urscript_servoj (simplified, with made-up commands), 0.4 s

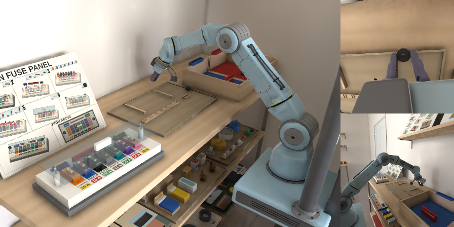R joints -1 43 -10 74 10 44 -39, 757 -40 67, 47 7 -88, 14 -99 0, 26. Torso joints 424. Base. Camera -170 1140 677, 50 -73 -47, -80 -59 5
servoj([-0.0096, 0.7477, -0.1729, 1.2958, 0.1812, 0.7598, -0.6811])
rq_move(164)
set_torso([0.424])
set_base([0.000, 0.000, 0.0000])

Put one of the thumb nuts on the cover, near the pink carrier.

servoj([-0.1093, 0.5907, -0.1190, 1.5324, 0.1769, 0.6679, -0.6887])
rq_move(254)
